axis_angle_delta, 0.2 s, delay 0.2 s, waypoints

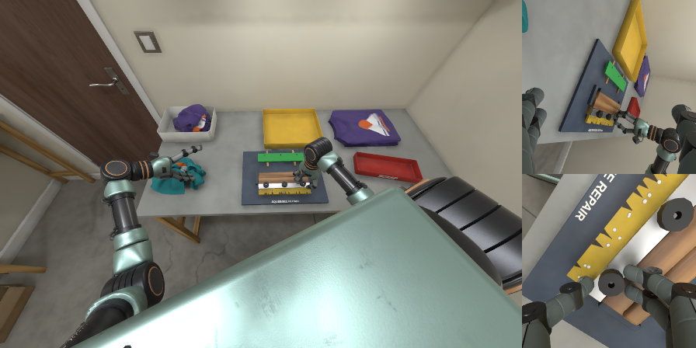R 385 -371 860, 0 0 -100, 94 34 0, 30, tips 0 -24 146, 12 23 146, -12 24 147. L 577 38 1009, 17 -85 -50, 10 -49 86, 126, tips 0 75 145, 12 -74 147, -12 -74 147. Base. Camera 116 -30 1554, 48 -22 -85, -42 -91 0

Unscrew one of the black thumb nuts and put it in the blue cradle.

right position: 0.0 0.2 0.0; rotation: 0.00 0.00 -1.00 53.5; gripper: 3.0; thumb: 0.0 0.0 0.0; index: 0.0 0.1 0.0; middle: 0.0 0.0 0.0
left position: 0.0 0.0 0.0
base: 0.0 0.0 0.0
